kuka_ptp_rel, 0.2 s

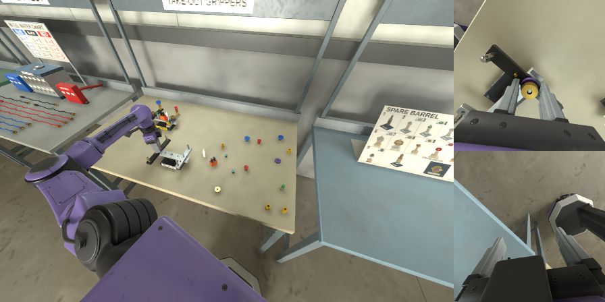R joints 145 106 53 126 32 143 -108, 351 -430 222, 0 0 -100, -97 25 0, 94. L joints 130 104 48 85 -66 -104 -23, 359 650 86, 0 0 -100, 65 76 0, 37. Torso joints 735. Base. Head 34 48. Camera 115 44 669, 55 37 -75, 56 -83 0

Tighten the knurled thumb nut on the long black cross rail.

L: PTP_REL {A1 -2.55, A2 -0.50, A3 1.73, A4 0.08, A5 0.31, A6 1.09, A7 22.20}
